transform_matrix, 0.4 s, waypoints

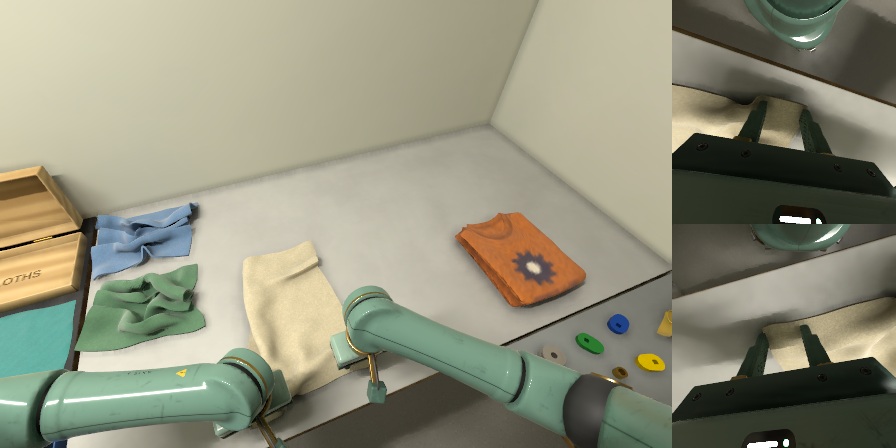R 328 -76 816, 8 2 -100, -25 97 0, 46. L 252 109 817, 6 2 -100, -35 94 0, 46. Base. Head -6 49. Camera 117 -8 1459, 66 -7 -75, -10 -100 0
right matrix: -0.965 -0.250 0.076 0.328 -0.249 0.968 0.018 -0.076 -0.078 -0.002 -0.997 0.816; gripper: 0.046
left matrix: -0.936 -0.346 0.064 0.252 -0.345 0.938 0.023 0.109 -0.068 0.000 -0.998 0.817; gripper: 0.046
base: 0.000 0.000 0.000
head: -0.100 0.850

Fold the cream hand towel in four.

right matrix: -0.967 -0.245 0.075 0.327 -0.245 0.969 0.014 -0.072 -0.076 -0.005 -0.997 0.815; gripper: 0.030
left matrix: -0.933 -0.354 0.066 0.254 -0.354 0.935 0.021 0.105 -0.069 -0.004 -0.998 0.816; gripper: 0.030
base: 0.000 0.000 -0.001
